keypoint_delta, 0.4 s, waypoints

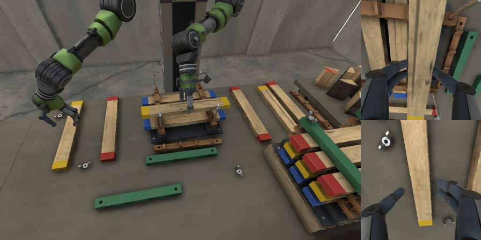R -458 560 468, 1 100 0, 99 -1 17, 65, tips 0 -42 145, 12 40 146, -12 41 147. L 37 498 516, 0 100 0, 19 0 -98, 44, tips 0 30 145, 12 -31 146, -12 -31 146. Base. Camera 629, 2 75 66, 100 -3 0

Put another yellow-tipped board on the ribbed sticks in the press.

R500499500495500499504500501t500500500i500500500m500501500 L499508500498499514503500486t500475492i500521495m500521495 B500500500
